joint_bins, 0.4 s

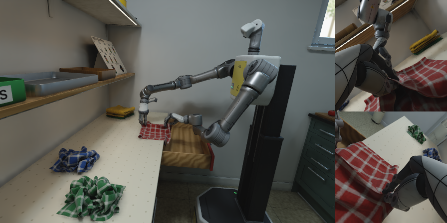R joints 60 32 -60 62 103 -61 -66, 715 -107 859, 1 4 -100, -4 100 4, 0, tips 17 43 134, 26 54 136, 2 52 134, -11 50 131. L joints 29 13 -80 88 -52 -67 97, 550 -113 859, 65 -16 -74, -72 18 -67, 0, tips 18 -46 134, 25 -55 135, 4 -51 133, -11 -51 132. Torso joints 801. Base. Camera 518 1193 1313, 2 -96 -26, -100 -4 7

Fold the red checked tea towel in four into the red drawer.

128 128 128 128 128 128 128 0 128 128 128 128 128 128 128 128 128 128 128 128 127 128 128 127 127 129 129 0 128 128 128 128 128 128 128 128 128 128 128 128 128 128 128 128
